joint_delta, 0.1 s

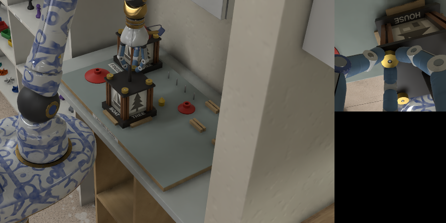R joints -18 17 1 107 -2 59 155, 449 126 158, -4 -4 -100, -70 -71 6, 17, tips 0 -16 147, 14 8 147, -14 8 147. Torso joints 549. Base. Camera -397 -1144 1173, 49 62 -62, 81 -58 5

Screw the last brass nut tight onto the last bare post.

R512502517491494511399501t500499500i501501500m500501500 B500500500
